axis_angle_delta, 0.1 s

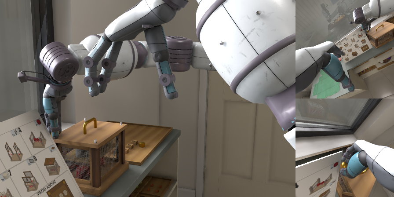R 838 227 190, -2 3 -100, 56 -83 -3, 30, tips 20 33 154, 34 83 155, 9 83 155. L 459 547 410, 0 1 -100, -100 2 0, 119, tips 21 14 152, 30 -130 154, 6 -130 154. Base. Camera 230 1171 543, 30 -93 -23, -95 -31 0

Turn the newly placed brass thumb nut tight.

right position: 0.0 -0.2 0.2; rotation: 0.00 0.00 1.00 15.5; gripper: 3.0; thumb: 0.1 0.0 0.0; index: 0.1 -0.1 0.0; middle: 0.0 0.1 0.0
left position: 0.0 -0.1 0.0
base: 0.0 0.0 0.0
